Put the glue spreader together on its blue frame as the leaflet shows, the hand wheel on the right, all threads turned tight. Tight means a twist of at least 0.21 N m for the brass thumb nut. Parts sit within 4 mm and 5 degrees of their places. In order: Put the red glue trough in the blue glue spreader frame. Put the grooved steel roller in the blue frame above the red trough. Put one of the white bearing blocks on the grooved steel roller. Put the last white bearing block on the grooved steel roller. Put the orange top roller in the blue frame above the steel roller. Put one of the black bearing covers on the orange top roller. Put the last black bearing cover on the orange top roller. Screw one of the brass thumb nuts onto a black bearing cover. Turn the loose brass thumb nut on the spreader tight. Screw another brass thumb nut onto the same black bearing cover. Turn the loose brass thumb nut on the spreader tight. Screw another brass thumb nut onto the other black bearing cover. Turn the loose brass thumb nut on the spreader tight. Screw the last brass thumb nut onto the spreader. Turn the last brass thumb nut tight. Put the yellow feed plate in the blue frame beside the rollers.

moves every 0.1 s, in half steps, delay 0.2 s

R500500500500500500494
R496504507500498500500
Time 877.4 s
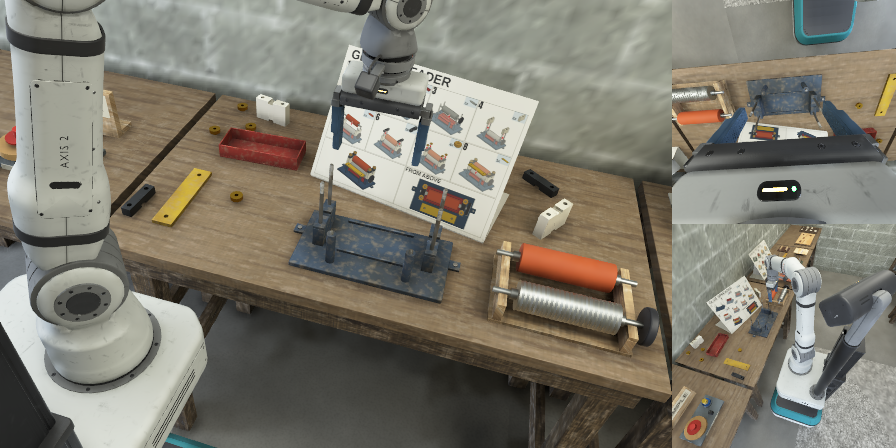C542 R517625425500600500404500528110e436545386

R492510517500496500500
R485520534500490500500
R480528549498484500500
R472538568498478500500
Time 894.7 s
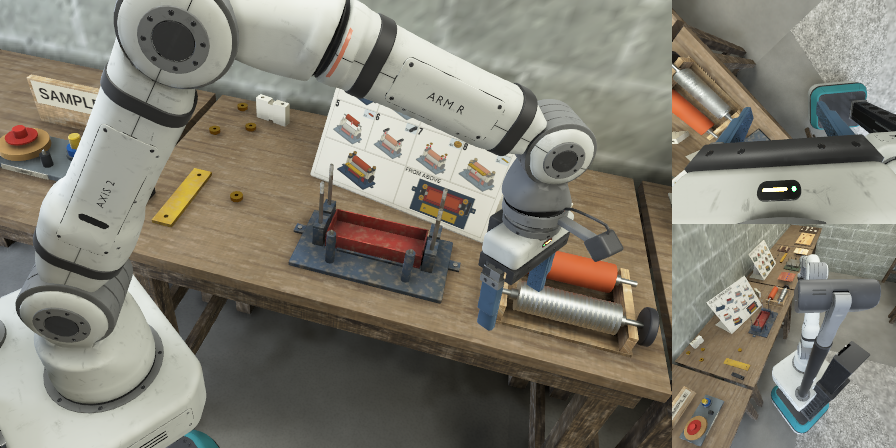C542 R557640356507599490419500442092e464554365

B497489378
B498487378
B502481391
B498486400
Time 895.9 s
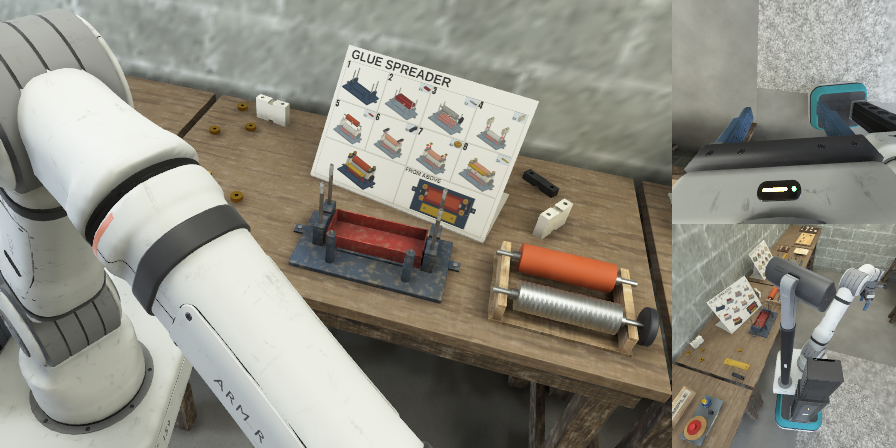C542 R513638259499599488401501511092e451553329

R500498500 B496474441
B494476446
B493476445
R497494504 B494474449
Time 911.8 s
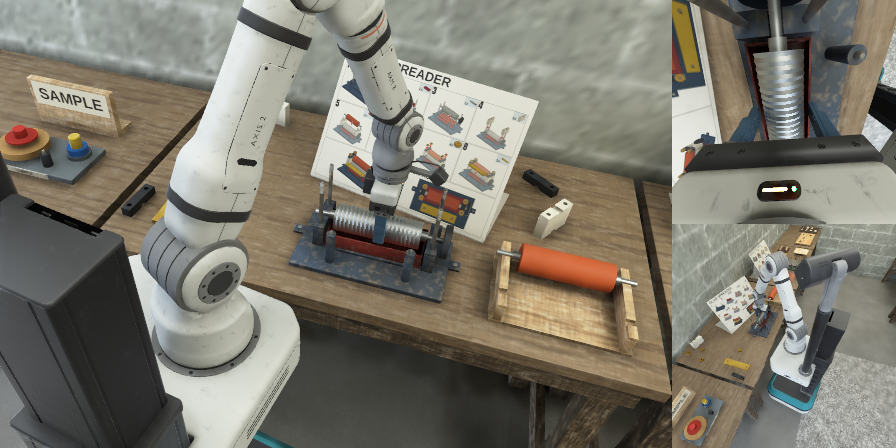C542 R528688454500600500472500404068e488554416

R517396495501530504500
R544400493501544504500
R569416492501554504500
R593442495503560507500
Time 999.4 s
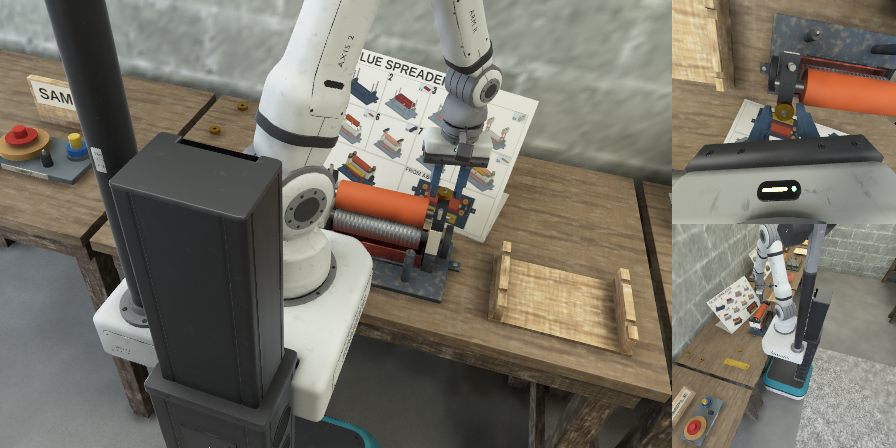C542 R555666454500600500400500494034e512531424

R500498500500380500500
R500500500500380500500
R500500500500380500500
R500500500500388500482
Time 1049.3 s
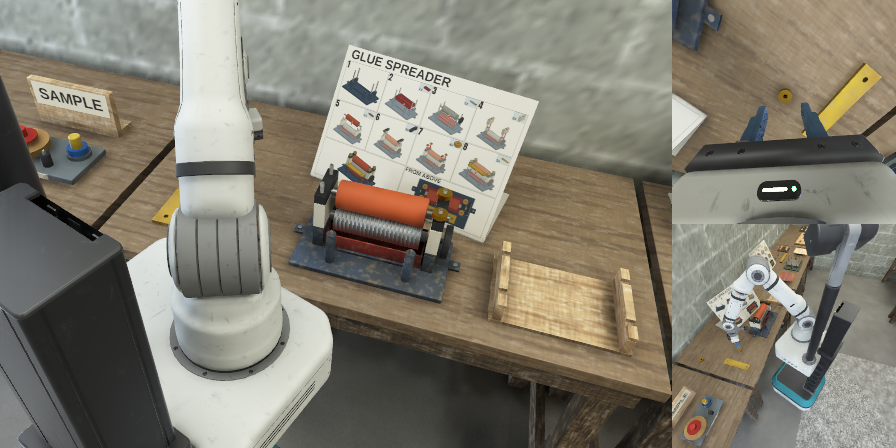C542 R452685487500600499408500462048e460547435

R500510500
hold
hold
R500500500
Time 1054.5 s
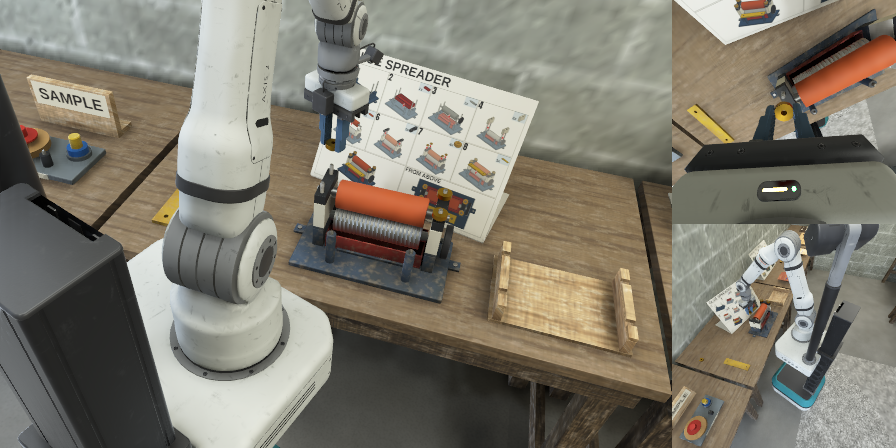C542 R502652468500600500575500433025e479530404

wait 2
R499510504
R499522506
R499532504
R500534500
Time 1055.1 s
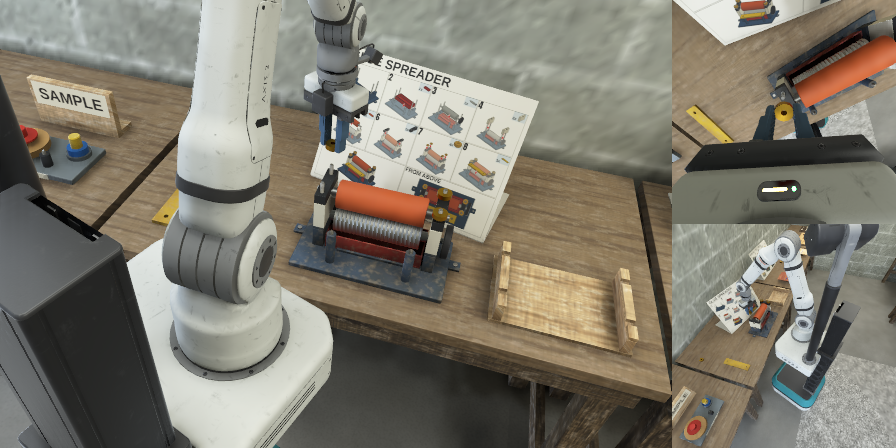C542 R502653468500600500575500433025e479531404

R500530498
R500524500
R500518500
R500516500
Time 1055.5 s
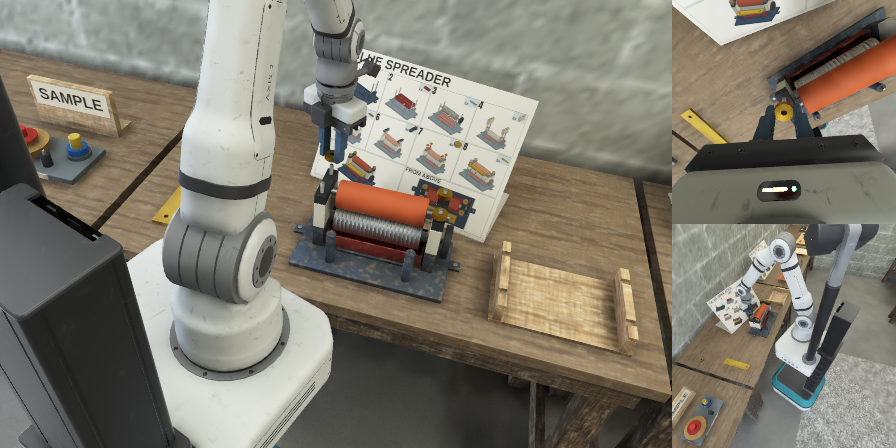C542 R502660469500600500575500434025e481533409

R500516500
R498518500
R498514500
R498512500
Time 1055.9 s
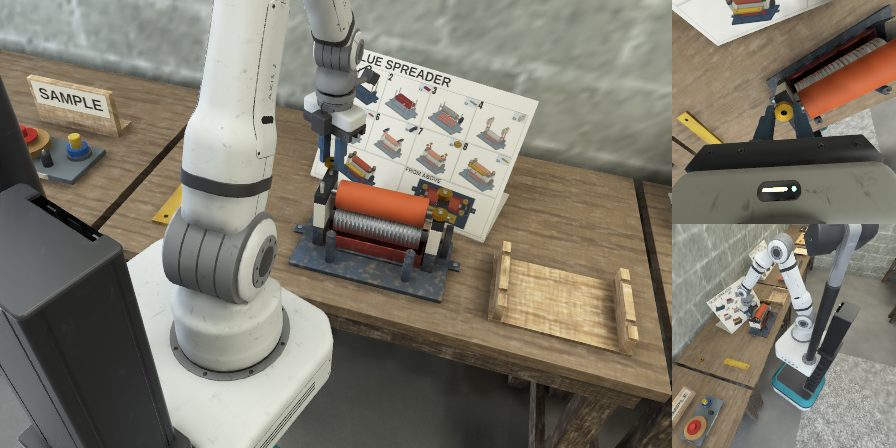C542 R502664469500600500575500433025e482534412

R498508500
R498506500
hold
hold
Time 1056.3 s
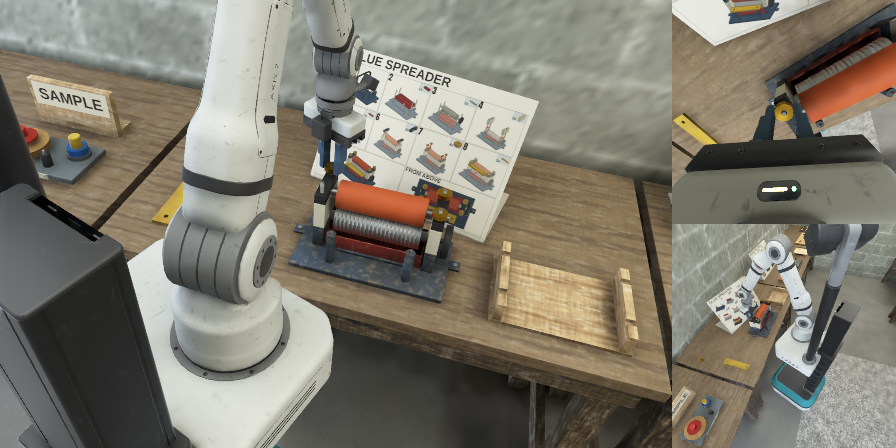C542 R502666469501600500575499433025e482535414

R498504500500546500500
R498504500500594500500
R498504500500620500500
R498504500500624500500
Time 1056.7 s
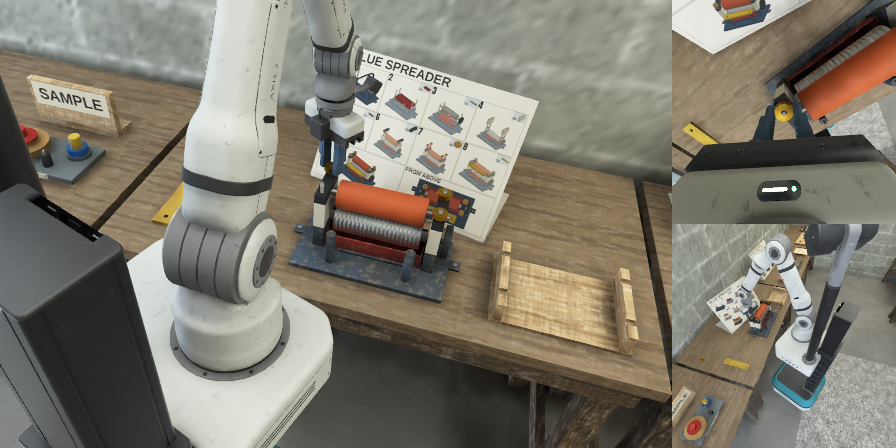C542 R502666469501600500560499420025e482535414

R498504500500624500500
R498504500500624500500
R498504500502624500500
R498504500502624500500
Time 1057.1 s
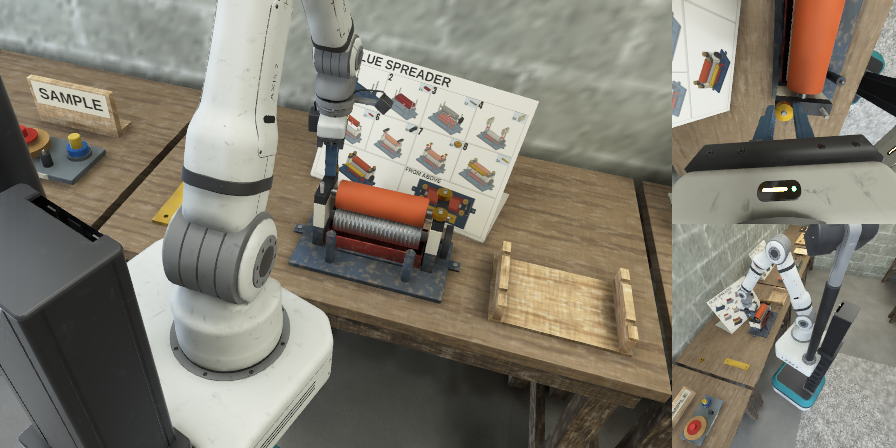C542 R502666469501600499478499402025e482535414

R498504500502624500500
R498502500500624500500
R498502500500624500500
R498502500502622500500
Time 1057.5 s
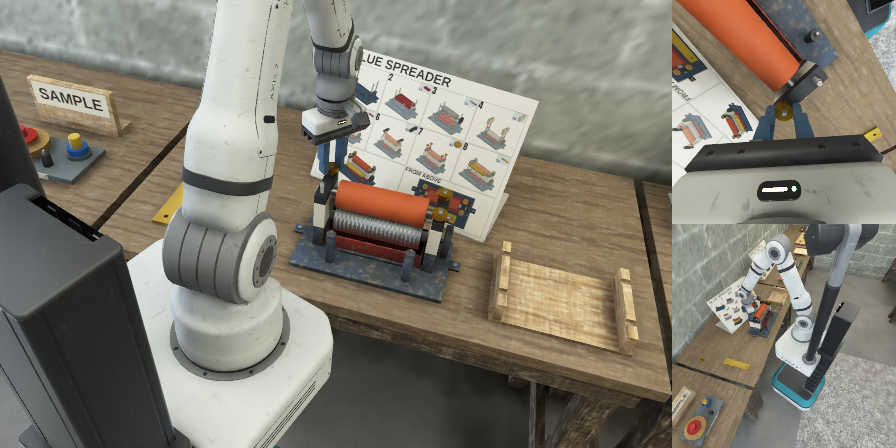C542 R502666469501600500412500453025e482535414

R498502500502624500500
R498502500500624500500
R498502500500624500500
R498502500500624500500
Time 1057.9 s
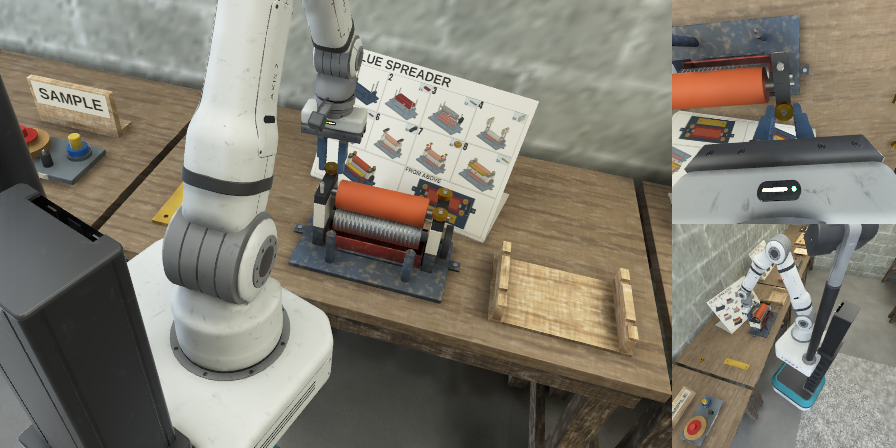C542 R502666469501600500407501537025e482535414

R498502500500624500500
R498502500502624500500
R498502500500622500500
R498502500500622500500
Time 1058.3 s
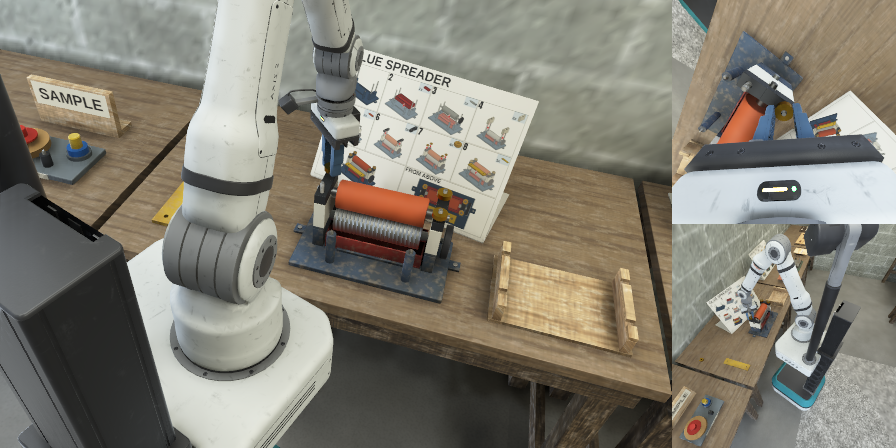C542 R502666469500600499468501595025e482535414

R498502500500624500500
R498502500500624500500
R498502500500624498500
R498502500500624498500
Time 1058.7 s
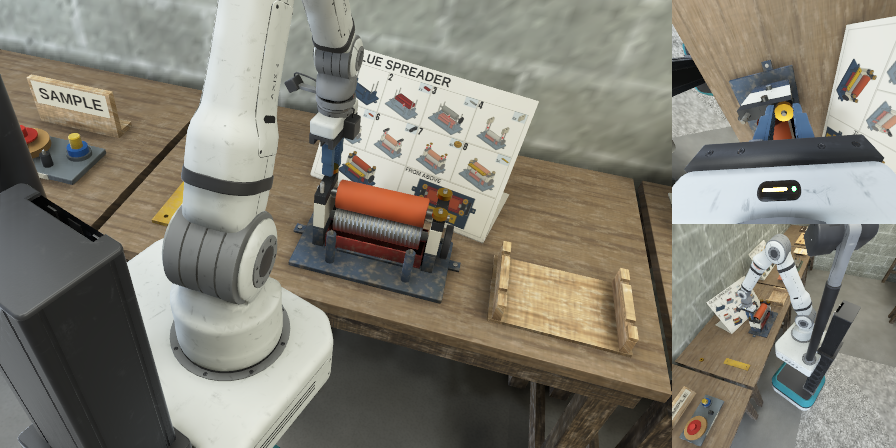C542 R502666469500600499551501586025e482535414

R498502500502624498500
R498502500502616500510
R498502500500576500509
R498502500500526500500
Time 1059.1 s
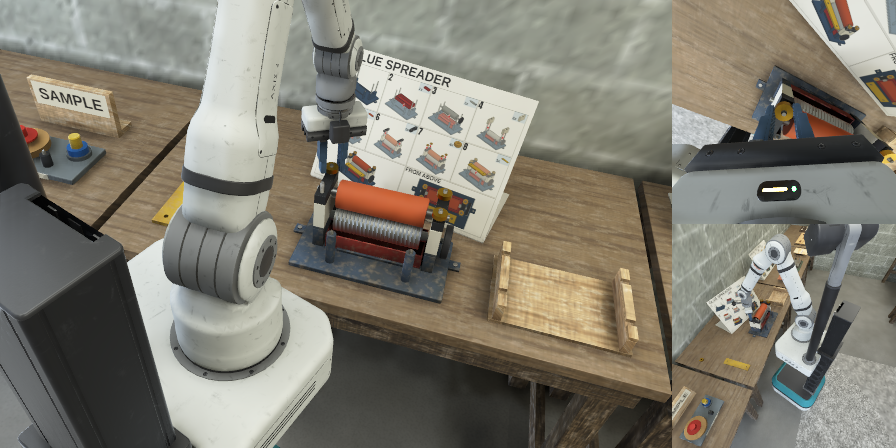C542 R502666469500600500600500508025e482535414

R498502500500460500500
R500500500500412500500
R500498500500386500500
R500498500500380500500
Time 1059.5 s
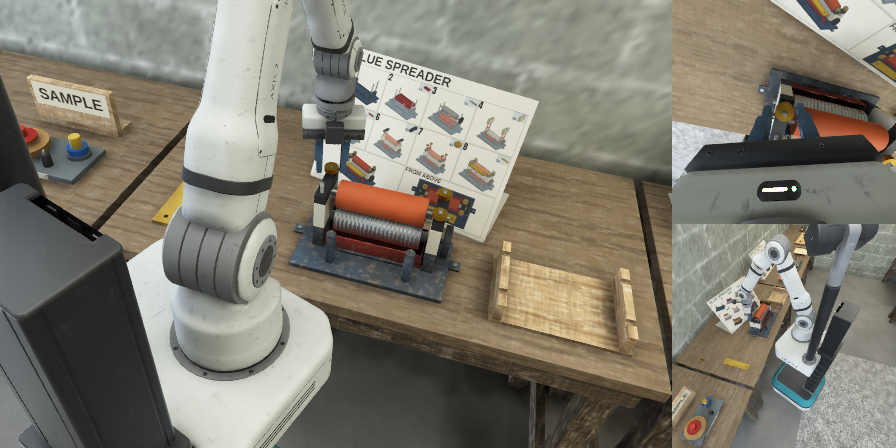C542 R502666469500600499599500514034e482535414

R500500500500380500500
R500500500500380500500
R500500500498380500500
R500500500498380500500
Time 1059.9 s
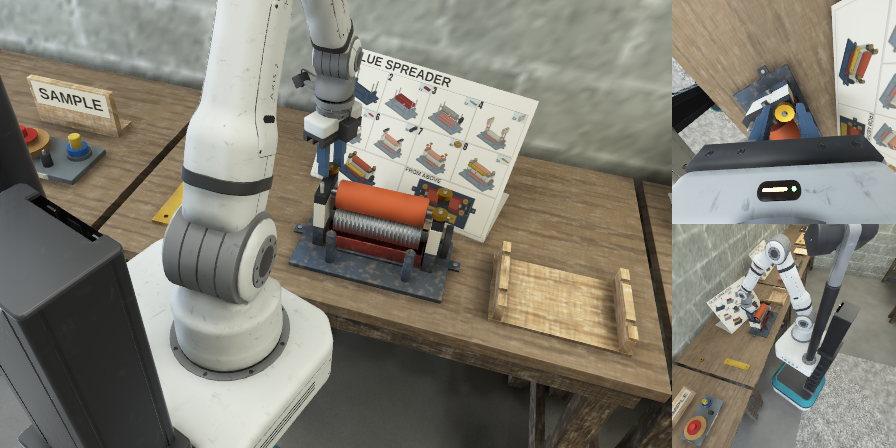C542 R502666469501600500555500583034e482535414

R500500500500380502500
R500500500500380502500
R500500498500380500500
R500500500500380500500
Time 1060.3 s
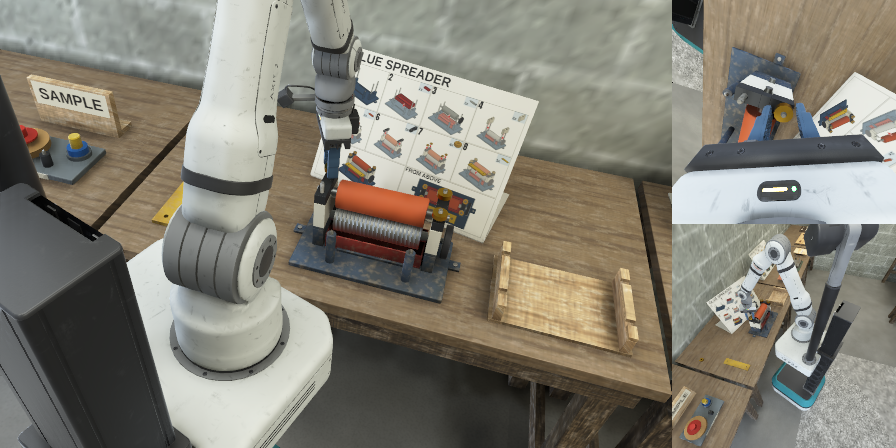C542 R502666469500600500474500597034e482535414

R500500500498380500500
R500500500498380500500
R500500500500380500500
R500498500500382500500
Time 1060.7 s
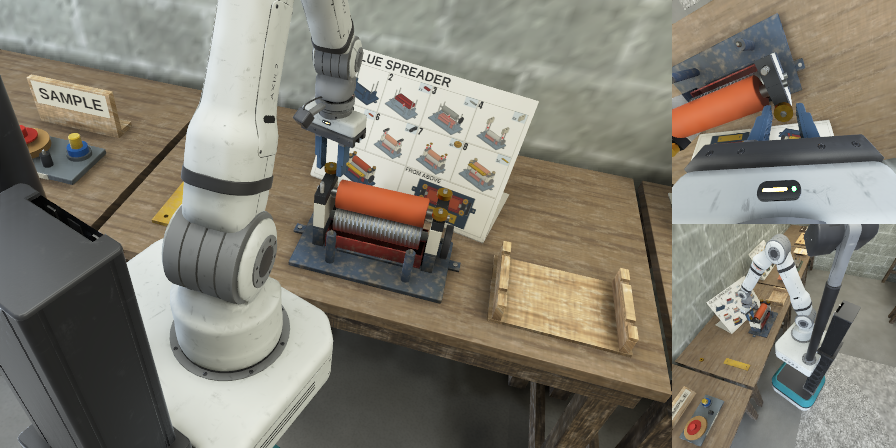C542 R502666469501600499410501544034e482535414

R500498498500382500500
R500500500498380500500
R500500500498380500500
R500500500500380500500
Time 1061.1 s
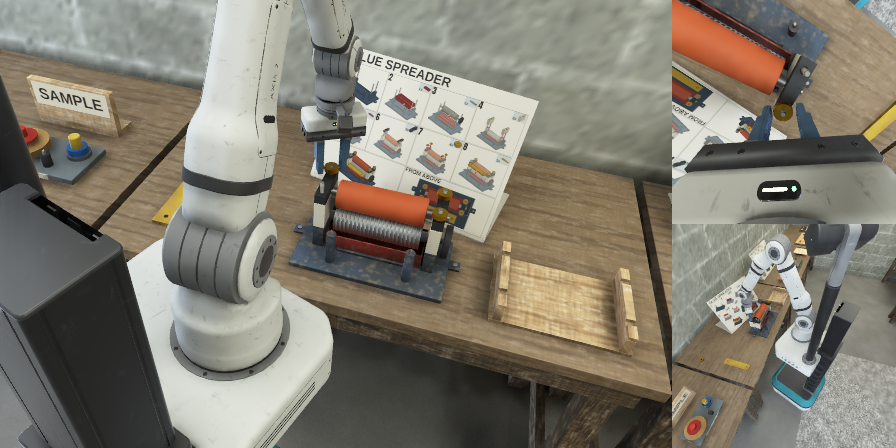C542 R502666469500600500407500463034e482535414

R500500500500380500500
R500500500500380500500
R500500500500380500500
R500500500500380500500
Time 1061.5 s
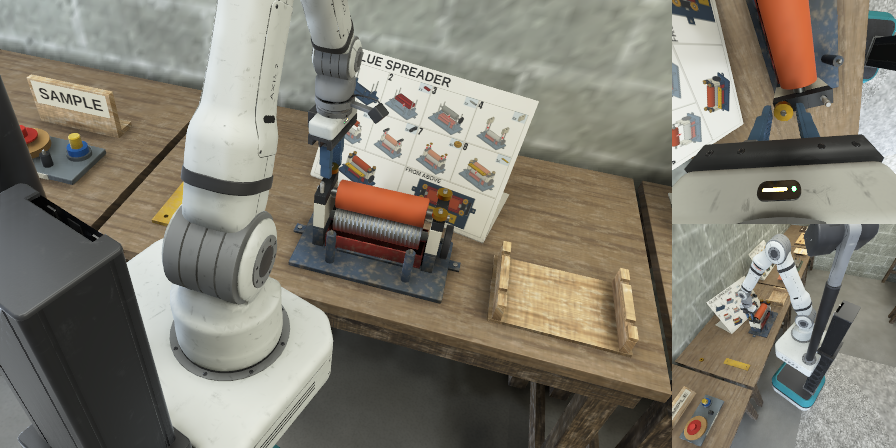C542 R502666469501600500467500406034e482535414

R500498498498380500500
R500498500498388500482
R500500500500426500500
R500500500500468500500
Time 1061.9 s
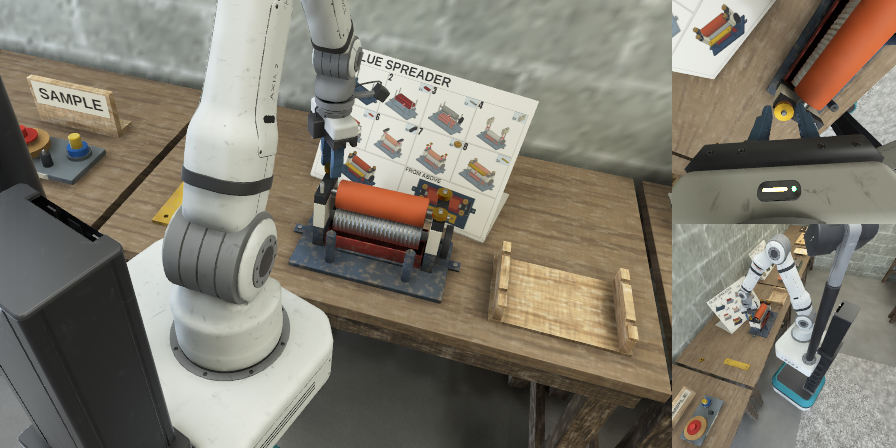C542 R502666469501600499549499413034e482535414

hold
hold
hold
hold
